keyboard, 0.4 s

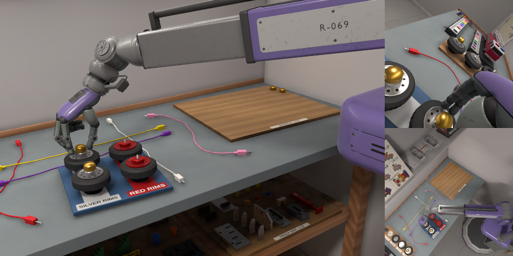R -278 369 830, 0 100 1, -86 1 -51, 29, tips 15 25 122, 23 70 123, 6 70 123, -9 31 78, -18 32 70. Base. Camera 447, -1 37 93, 100 3 0

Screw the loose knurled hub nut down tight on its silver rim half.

> w1 q42 x5 thumb 0 4 0 index 0 -6 -1 middle 0 -3 0
